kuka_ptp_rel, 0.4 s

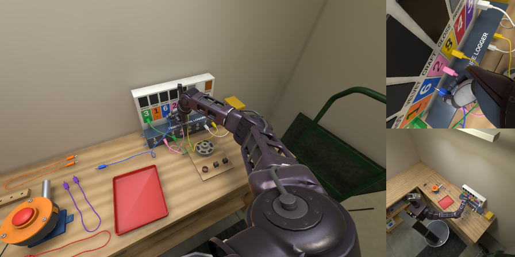R joints 53 47 -51 67 65 -60 125, 635 -284 128, 57 62 -53, 3 -66 -75, 3, tips 13 28 104, 13 47 105, 5 38 52, -8 36 47, -18 35 43. Torso joints 763. Base. Head -37 46. Camera 113 -22 639, 56 -43 -71, -60 -80 1

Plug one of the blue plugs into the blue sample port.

PTP_REL {A1 -0.68, A2 0.97, A3 0.11, A4 2.08, A5 -0.24, A6 -0.18, A7 1.22}
GRIP(0.0)
